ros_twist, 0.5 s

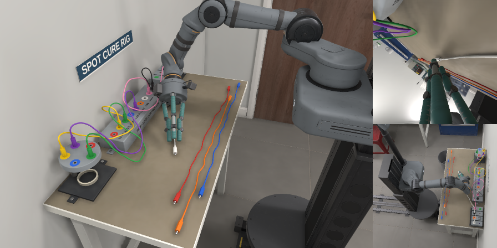R 507 184 43, -30 79 -53, 20 -49 -85, 23. Base. Camera 234 837 632, 26 -75 -61, -95 -32 -1

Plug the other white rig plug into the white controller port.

twist: {linear: {x: -0.014, y: 0.023, z: -0.047}, angular: {x: 0.12, y: 0.05, z: 0.00}}
gripper: {position: 0.020}
cmd_vel: {linear: {x: 0.000, y: 0.000}, angular: {z: 0.000}}
